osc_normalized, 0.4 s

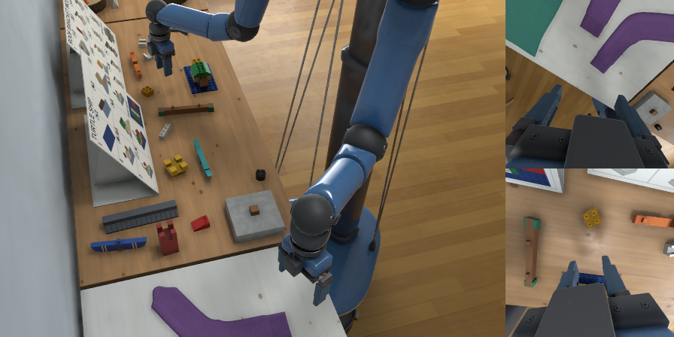R 226 -601 93, 0 0 -100, -7 -100 0, 42. L 528 394 262, 0 0 -100, 0 -100 0, 94. Base. Camera 1017 788 1258, -45 -52 -73, -77 64 2

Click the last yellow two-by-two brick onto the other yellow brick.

[0.357, -0.111, -0.069, 0.012, -0.001, 0.288, 0.10, 0.000, 0.000, 0.000, 0.000, 0.000, 0.000, -1.00, 0.000, 0.000, 0.000]
